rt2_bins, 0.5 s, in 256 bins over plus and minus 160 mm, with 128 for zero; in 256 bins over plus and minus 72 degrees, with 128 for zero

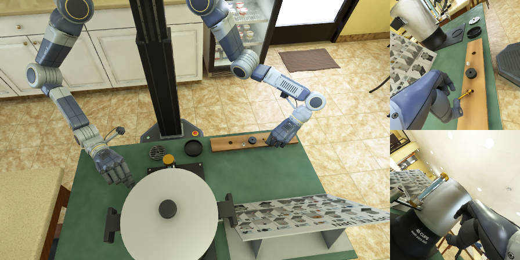R 570 -80 186, 68 41 -61, 40 50 77, 27, tips 15 18 124, 15 76 125, 6 43 74, -10 40 66, -22 39 60. L 377 488 45, -7 -5 -100, -54 84 0, 10, tips 17 -27 106, 18 -62 107, 7 -44 73, -10 -40 65, -21 -39 59. Base. Camera 830 113 807, -59 4 -81, 10 100 -2

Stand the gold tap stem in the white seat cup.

0 128 128 128 128 128 128 185 128 128 128 128 128 128 128 128 128 128 128 128 128 128 128 130 129 122 126 132 129 240 129 127 128 128 128 129 128 128 129 128 128 129 128 128 128 128 128 128
